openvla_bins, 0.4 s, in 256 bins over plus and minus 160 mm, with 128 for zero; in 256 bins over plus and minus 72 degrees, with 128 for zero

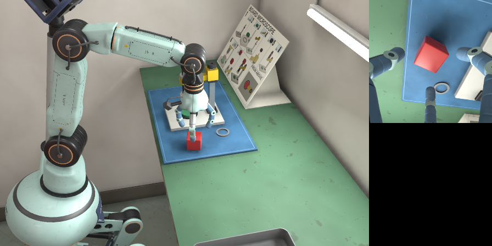R 33 18 1291, 3 81 59, 12 -59 80, 83, tips 0 -50 146, 43 25 147, -43 25 146. Base. Camera 852, -3 -81 -58

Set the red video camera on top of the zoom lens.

127 149 144 127 127 127 149 128 128 128 128 128 128 128 128 128 128 128 128
